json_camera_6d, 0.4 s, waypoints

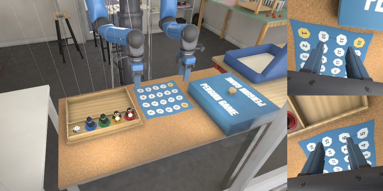R -34 -63 911, 0 78 63, -18 -62 76, 45. L 204 -102 956, 1 77 64, 30 61 -74, 45. Base. Camera 655, 0 -77 -64
{"right": {"position": [-0.034, -0.063, 0.911], "rotation": [-0.983, 0.116, -0.144, -0.185, -0.621, 0.762], "gripper": 0.045}, "left": {"position": [0.204, -0.102, 0.956], "rotation": [0.955, -0.194, 0.224, 0.296, 0.606, -0.738], "gripper": 0.045}, "base": [0.000, 0.000, 0.000]}

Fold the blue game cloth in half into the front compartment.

{"right": {"position": [-0.008, -0.059, 0.910], "rotation": [-0.956, 0.188, -0.224, -0.293, -0.610, 0.736], "gripper": 0.045}, "left": {"position": [0.203, -0.102, 0.957], "rotation": [0.955, -0.194, 0.224, 0.296, 0.606, -0.738], "gripper": 0.045}, "base": [-0.001, 0.000, 0.000]}
